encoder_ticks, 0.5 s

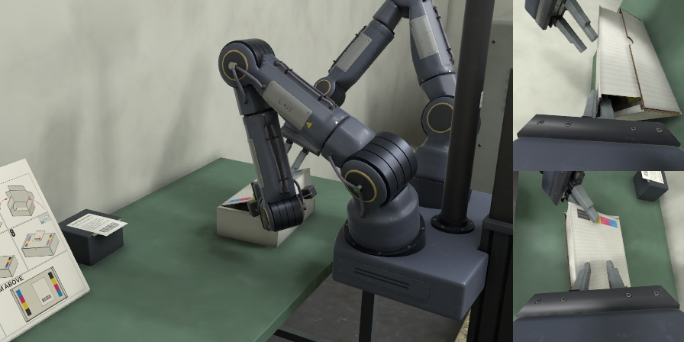R joints 6 31 16 123 13 11 72, 422 -48 922, 24 53 -81, 94 9 34, 29. L joints -10 63 -27 138 135 92 -88, 414 74 887, 71 -66 -25, -33 0 -94, 6. Torso joints 523. Base. Camera -388 1267 1483, 53 -78 -34, -82 -57 1
2113,2397,2235,3453,2191,2176,2863,29,1936,2761,1741,3618,3582,3090,1045,6,523,0,0,2048

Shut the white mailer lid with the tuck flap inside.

2115,2401,2233,3455,2190,2165,2860,30,1909,2592,1554,3636,3390,2996,1120,24,524,0,0,2048
